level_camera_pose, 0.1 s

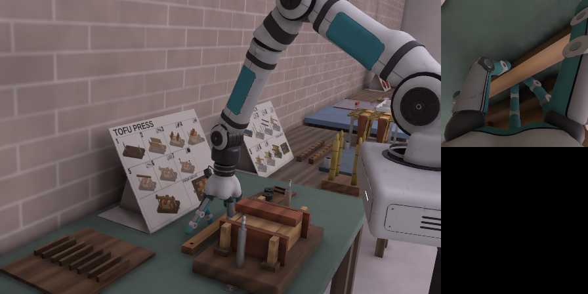R 37 545 1189, 0 100 0, 89 0 -46, 33, tips 0 -25 147, 112 -36 130, 14 20 147, -14 20 147, -112 -36 130. Base. Camera 563, 2 26 96, 100 -7 0
R509636547500600500589500454033t500500500i500500500m500500500r500500500l500500500 B500500500

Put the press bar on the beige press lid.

R509636547500600500589500454013t500527482i494501505m486480485r513480486l506502505
